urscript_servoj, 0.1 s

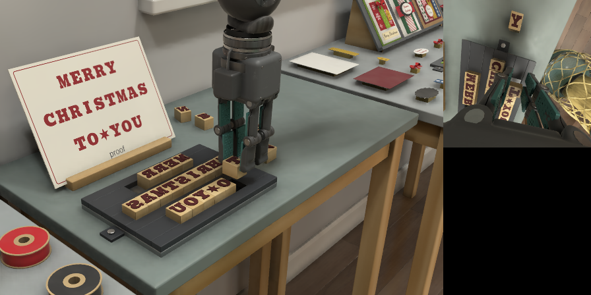R joints 115 11 72 113 -71 -70 -20, 538 164 826, -1 -1 -100, -91 -41 1, 27. Torso joints 453. Camera -105 499 1195, 81 -38 -45, -41 -91 2
servoj([2.0083, 0.2003, 1.2652, 1.9792, -1.2343, -1.2276, -0.3460])
rq_move(194)
set_torso([0.453])

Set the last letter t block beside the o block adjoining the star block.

servoj([2.0044, 0.1985, 1.2580, 1.9797, -1.2403, -1.2206, -0.3438])
rq_move(255)
